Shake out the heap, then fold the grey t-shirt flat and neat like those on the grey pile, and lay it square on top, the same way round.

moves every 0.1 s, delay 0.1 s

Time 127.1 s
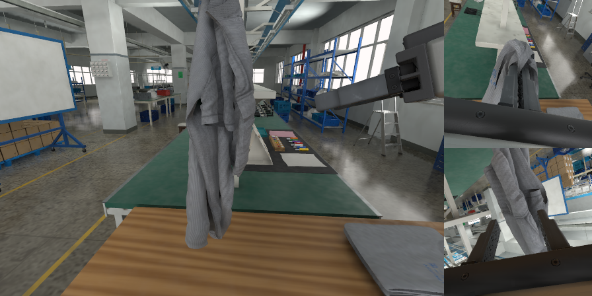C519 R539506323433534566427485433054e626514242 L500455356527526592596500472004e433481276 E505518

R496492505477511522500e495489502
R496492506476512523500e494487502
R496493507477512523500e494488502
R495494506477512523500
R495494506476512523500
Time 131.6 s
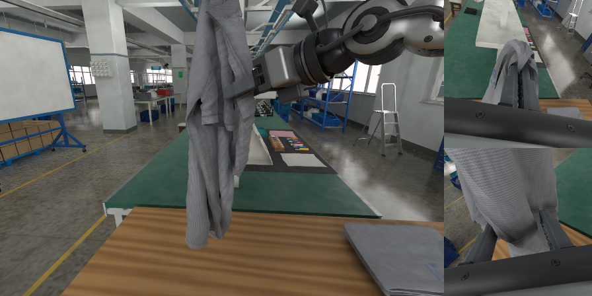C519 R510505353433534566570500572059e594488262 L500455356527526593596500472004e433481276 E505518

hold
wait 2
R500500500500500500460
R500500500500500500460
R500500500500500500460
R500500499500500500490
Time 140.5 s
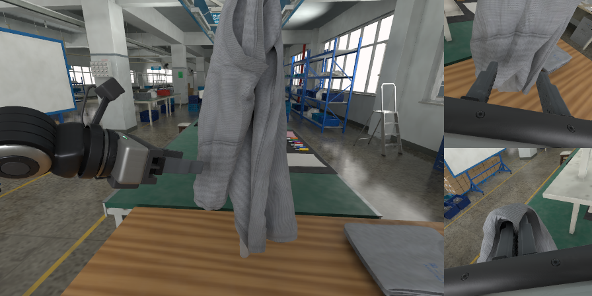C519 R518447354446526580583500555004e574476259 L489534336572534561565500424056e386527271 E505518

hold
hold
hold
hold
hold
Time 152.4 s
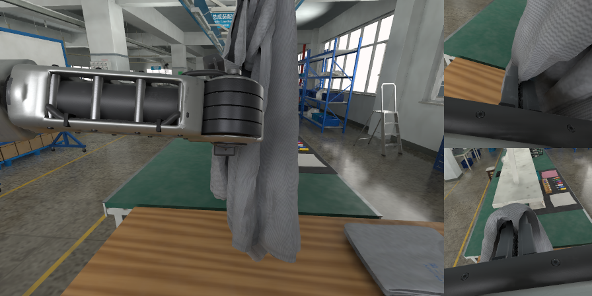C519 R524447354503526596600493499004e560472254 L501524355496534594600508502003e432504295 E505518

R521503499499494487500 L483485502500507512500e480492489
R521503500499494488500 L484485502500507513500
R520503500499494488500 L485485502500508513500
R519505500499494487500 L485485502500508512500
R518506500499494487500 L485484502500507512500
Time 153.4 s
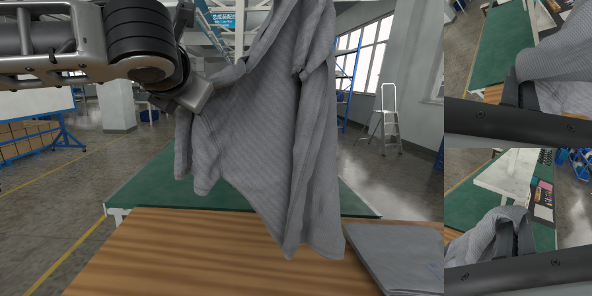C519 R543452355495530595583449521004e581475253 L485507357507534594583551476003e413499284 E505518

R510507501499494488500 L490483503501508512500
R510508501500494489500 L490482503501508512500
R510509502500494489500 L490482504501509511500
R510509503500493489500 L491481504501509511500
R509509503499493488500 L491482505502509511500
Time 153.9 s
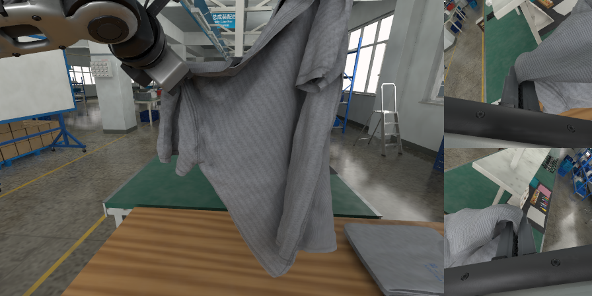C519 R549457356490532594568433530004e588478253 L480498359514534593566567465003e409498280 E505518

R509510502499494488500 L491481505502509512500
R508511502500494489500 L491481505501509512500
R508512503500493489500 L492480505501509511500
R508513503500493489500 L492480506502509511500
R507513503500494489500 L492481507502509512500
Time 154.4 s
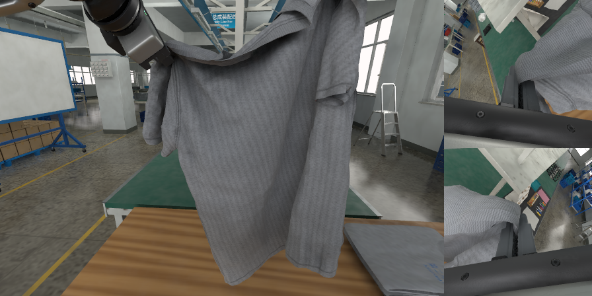C519 R553463358486536592548421538004e593482254 L475487361522536591544579458003e407498278 E505518

R506514504500494488500 L493480507502509512500e505494498
R505514504499494488500 L494480507501509511500
R504515504499494489500 L495479507501509511500
R503515504500494489500 L495480507502508511500
R503512503500495491500 L496484506502507509500
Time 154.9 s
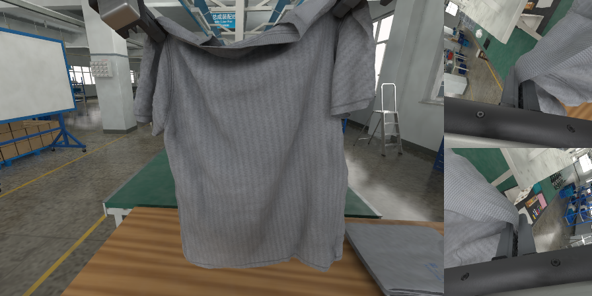C519 R556471360484539591525413542004e597485256 L472476365529539587519587455003e410495279 E505518

R502508502500496494500 L498488504501505507500
R500505501500498496500 L498494502
hold
hold
hold
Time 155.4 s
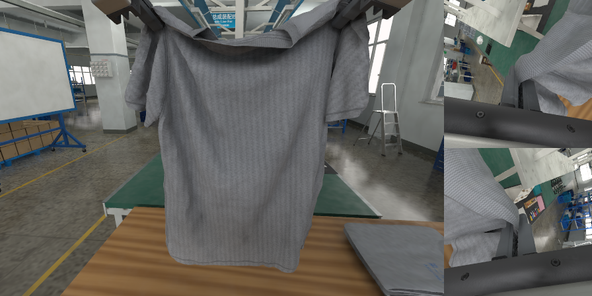C519 R556473360483540590518412543004e598486257 L471473367530540586512588455003e413494279 E505518

L500499500500501501500
hold
L501500499500500500500
hold
hold
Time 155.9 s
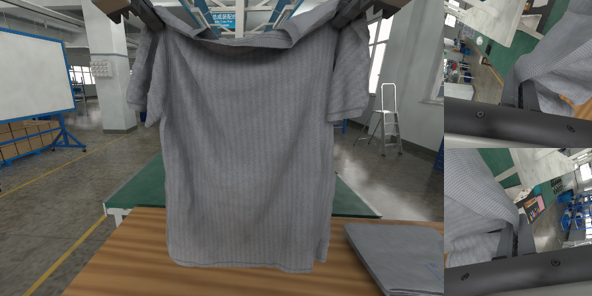C519 R556473360483540590518412543004e598486257 L472473366530540586512588455003e413494279 E505518

hold
hold
hold
hold
hold
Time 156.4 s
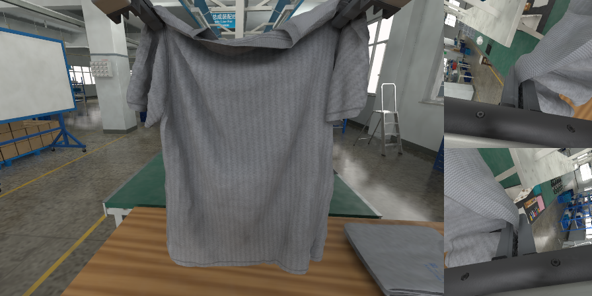C519 R556473360483540590518412543004e598486257 L472473366530540586512588455003e413494279 E505518

hold
hold
R503490499 L496490501
R506479499499499500500 L493480502
R508473498 L492473501
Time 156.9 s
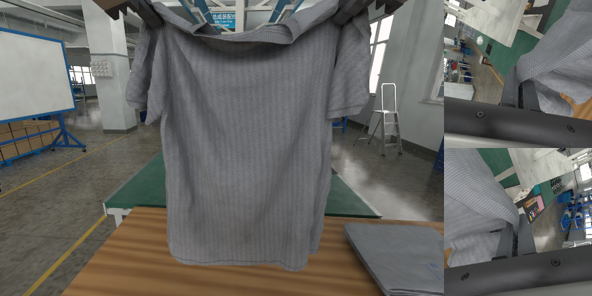C519 R557469360483541590518412544004e596485257 L470469367530541586512588454003e414493279 E505518

R508474499 L492473501
R505483500 L495483501
R502500501 L498500501
R500533507 L501533507e481512500
R501564513 L502564513e468525502
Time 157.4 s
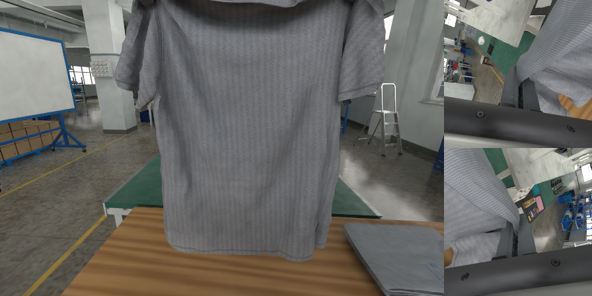C519 R559467361483541590518412544004e596486259 L468467368530540587512588455003e415492280 E505518

R500575515500500500500 L502576515e468531504
R499549509 L502550509
R499510500 L500511500
R500461487 L498460487
R500424477e475476495 L497423478e528467492
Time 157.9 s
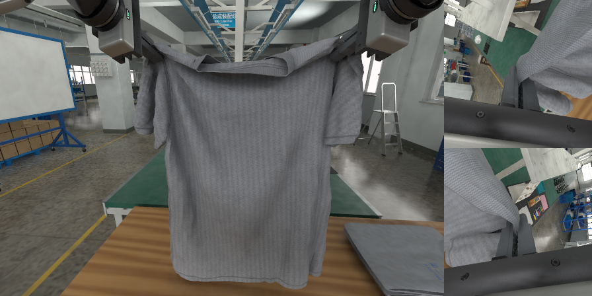C519 R559482363483541590518412544004e602490257 L468482371530540586512588455003e408499280 E505518

R500424477 L497424477e532465491
R499459486 L499459486
R500508504 L500508503
R501555520 L502556520
R501583526 L503583526e468534509
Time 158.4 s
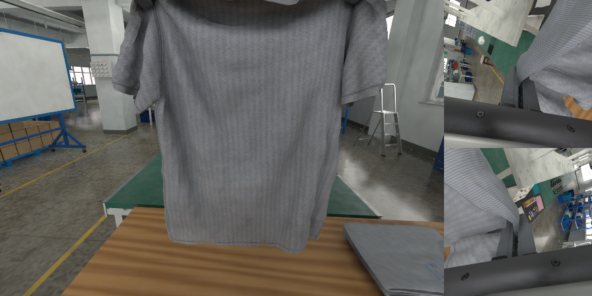C519 R560472361483541590518412544004e598486257 L468472368530540586512588455003e412494280 E505518

R499564518 L503564518
R499523504 L501523505
R500470489 L498470489
R501429479 L497429479
R500420476 L497420476e533464490
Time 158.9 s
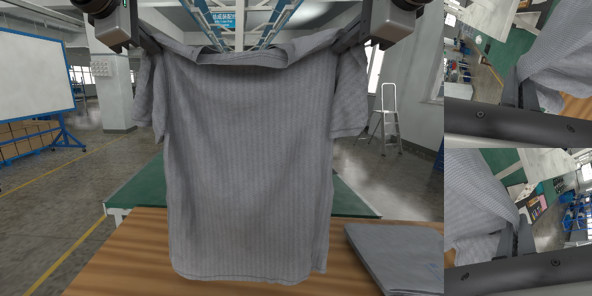C519 R560474361483541590518412544004e600488257 L468474368530540586512588454003e411496280 E505518

R499452484 L499452484
R499497499 L500496499
R500547517e519511497 L501547517
R501581526 L502581526
R500571520 L503571520
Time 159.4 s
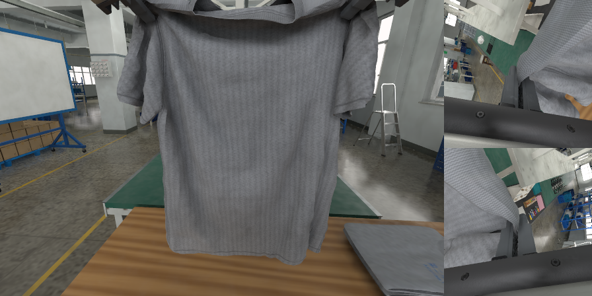C519 R559480363483541590518412544004e601488257 L468480370530540587512588455003e409498280 E505518

R500532508 L502533508
R500480492 L499480492e506490497
R500436480 L497435480e522471492
R500417475 L497416475e533463491
R499444482 L499445482e525475494
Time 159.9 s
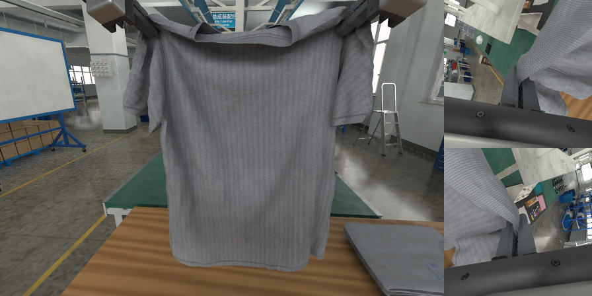C519 R560467359483541589518412544004e596485257 L468467366530541586512588454003e414492279 E505518

R499483495 L500484495
R501516508 L499517508
R503532511 L498532512
R503529507 L498529507
R502517501 L498517501
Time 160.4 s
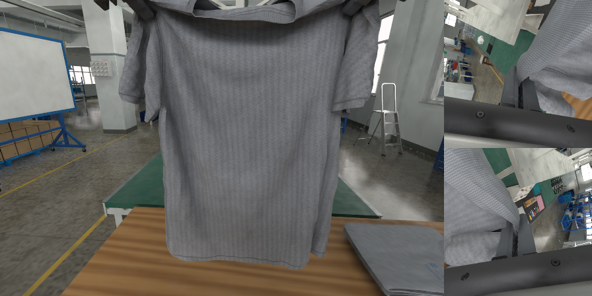C519 R560471360483541590518412544004e599487256 L467471367530540586512588455003e412494279 E505518

R501507499 L499506499
hold
L500500500
hold
hold
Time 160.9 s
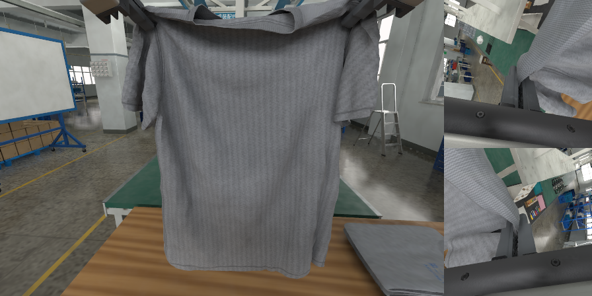C519 R560473360483541590518412544004e600487256 L467473367530540586512588455003e411495279 E505518

hold
L500500500
hold
hold
hold
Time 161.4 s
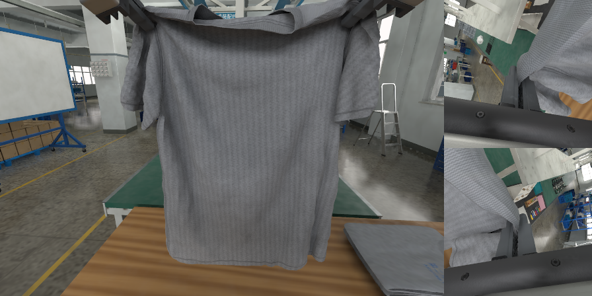C519 R560473360483541590518412544004e600487256 L467473367530540586512588455003e411495279 E505518

hold
hold
hold
hold
hold
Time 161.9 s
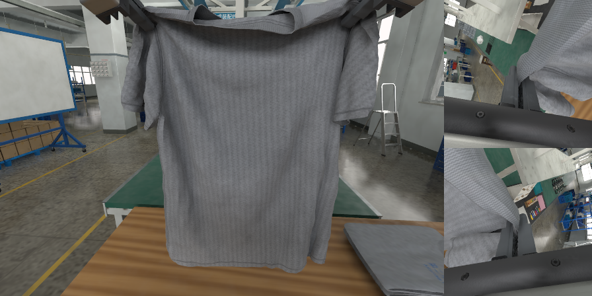C519 R560473360483541590518412544004e600487256 L467473367530540586512588455003e411495279 E505518

hold
hold
hold
hold
hold
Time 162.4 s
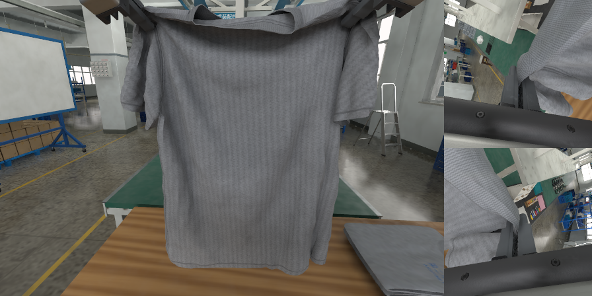C519 R560473360483541590518412544004e600487256 L467473367530540586512588455003e411495279 E505518

hold
E500502
E497519
E492548
E487579
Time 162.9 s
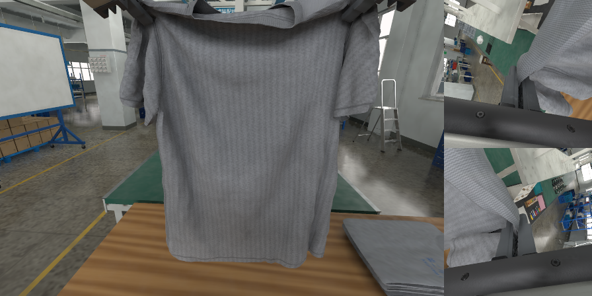C521 R559472360482541589518412544004e600486257 L466472367530540586512588455003e410494278 E505520

E484598
E484596
E488573
hold
hold
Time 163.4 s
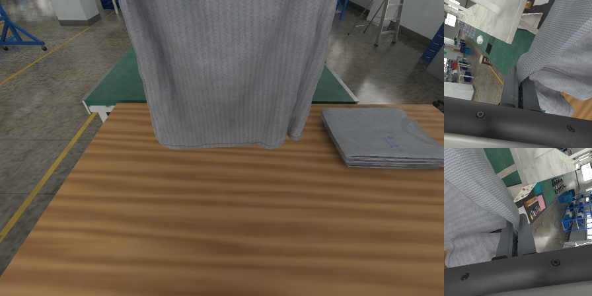C547 R549462368475541588514412545004e597476268 L455462368523540589515588456003e406484275 E500547

hold
hold
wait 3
B497500500
B488500500
B474500500
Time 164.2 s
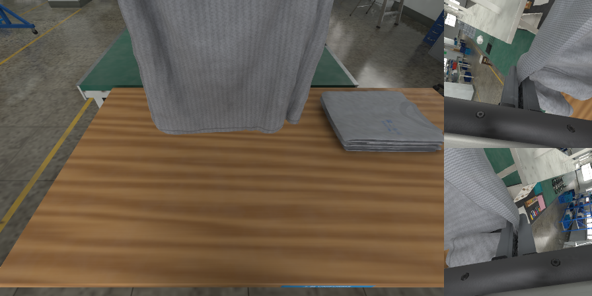C549 R548461369475541588514412545004e597475268 L455461368523541589516588456003e406483273 E500548

B461500500
B450500500
B443500500
B438500500
B437500499
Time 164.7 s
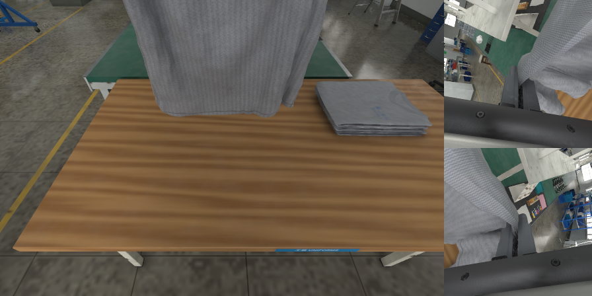C549 R548461369475541588514412545004e597475265 L455461368523540589516588456003e406483271 E500548

B439500499
B445500500
B453500500
B464500500
B477500500
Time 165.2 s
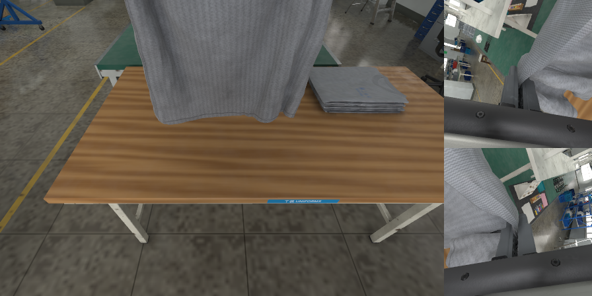C549 R548461369475541588514412545004e597475269 L455461368523540589516588456003e406483275 E500548

B490500500
hold
hold
hold
R500499498
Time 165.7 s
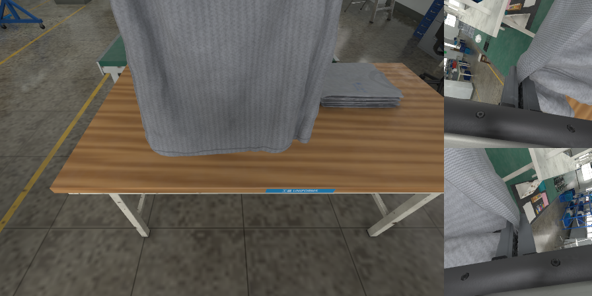C549 R548461369475541588514412545004e597475269 L455461368523541589516588456003e406483275 E500548

hold
hold
hold
hold
hold
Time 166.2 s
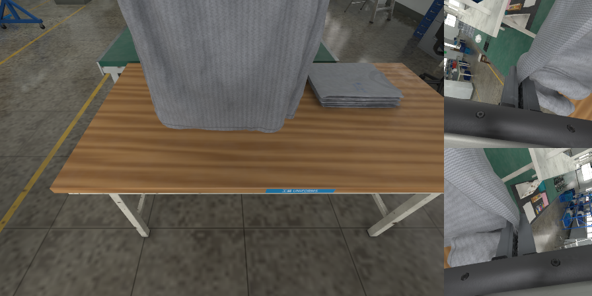C549 R548461369475541588514412545004e597475269 L455461368523540589516588456003e406483275 E500548

hold
hold
hold
hold
hold
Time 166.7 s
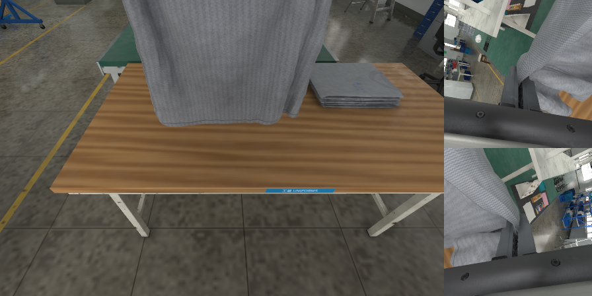C549 R548461369475541588514412545004e597475269 L455461368523540589516588456003e406483275 E500548

hold
hold
hold
hold
hold
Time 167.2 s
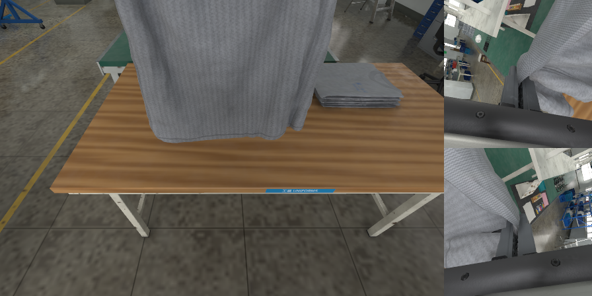C549 R548461369475541588514412545004e597475269 L455461368523540589516588456003e406483275 E500548

hold
hold
hold
hold
hold
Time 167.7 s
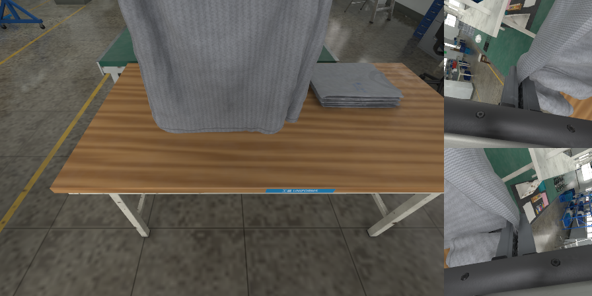C549 R548461369475541588514412545004e597475269 L455461368523540589516588456003e406483275 E500548

hold
hold
hold
hold
hold
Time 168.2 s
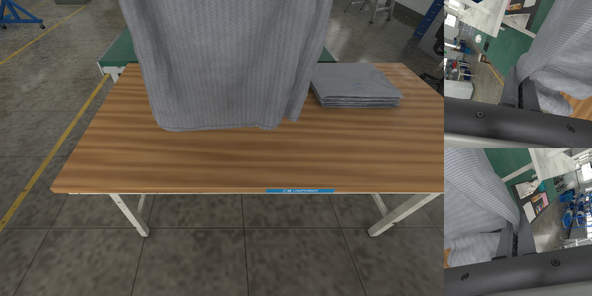C549 R548461369475541588514412545004e597475269 L455461368523540589516588456003e406483275 E500548

hold
hold
hold
hold
hold
